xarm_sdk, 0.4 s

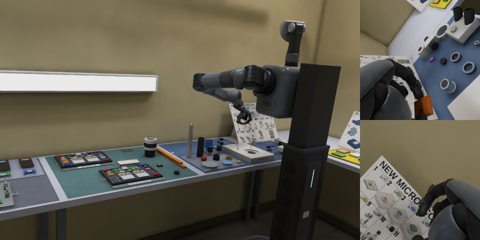R 555 -386 328, 0 0 -100, 98 22 0, 16, tips 17 24 108, 26 69 109, 6 44 75, -13 40 67. L 448 -131 175, 21 -7 -98, 6 100 -6, 11, tips 17 -27 108, 25 -64 109, 6 -45 64, -13 -42 57. Base. Camera -945 1303 588, 81 -55 -21, -54 -84 8
right.set_servo_cartesian([554.6, -385.8, 328.4, 179.8, 0.2, 102.6])
right.set_gripper_position(141)
right.move_thumb(17.4, 23.8, 108.0)
right.move_index(25.9, 68.7, 109.2)
right.move_middle(5.6, 43.8, 75.3)
right.move_ring(-13.1, 40.2, 67.2)
left.set_servo_cartesian([447.8, -131.1, 175.2, -176.7, 12.3, 177.1])
left.set_gripper_position(99)
left.move_thumb(17.1, -26.7, 107.9)
left.move_index(25.4, -63.5, 109.5)
left.move_middle(5.6, -45.2, 63.6)
left.move_ring(-13.5, -42.0, 56.7)
base.move(0.0, 0.0, 0.0)

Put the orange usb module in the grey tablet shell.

right.set_servo_cartesian([560.6, -385.8, 324.7, 180.2, 0.1, 102.6])
right.move_thumb(17.3, 24.0, 107.6)
right.move_index(25.9, 68.8, 109.2)
right.move_middle(5.6, 43.8, 75.4)
right.move_ring(-13.1, 40.2, 67.3)
left.set_servo_cartesian([452.8, -131.2, 172.4, -176.8, 11.9, 177.1])
left.set_gripper_position(0)
left.move_thumb(17.4, -31.6, 105.4)
left.move_index(24.5, -55.7, 105.9)
left.move_middle(5.6, -45.3, 63.6)
left.move_ring(-13.2, -41.2, 57.1)
base.move(2.0, 0.0, 0.1)
